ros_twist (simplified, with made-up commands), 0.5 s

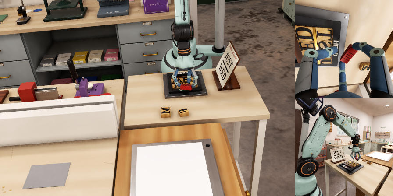R 453 71 72, 13 6 -99, 97 -19 12, 50, tips 0 -27 143, 34 13 146, -33 13 146. Base. Camera 1793 238 904, -80 -22 -55, -20 97 -10

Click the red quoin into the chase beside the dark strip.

twist: {linear: {x: -0.243, y: -0.057, z: 0.006}, angular: {x: -0.17, y: 0.41, z: 0.57}}
gripper: {position: 0.035}
thumb: {thumb_x: 0.000, thumb_y: 0.000, thumb_z: 0.000}
index: {index_x: 0.000, index_y: 0.000, index_z: 0.000}
middle: {middle_x: 0.000, middle_y: 0.000, middle_z: 0.000}
cmd_vel: {linear: {x: 0.000, y: 0.000}, angular: {z: 0.000}}
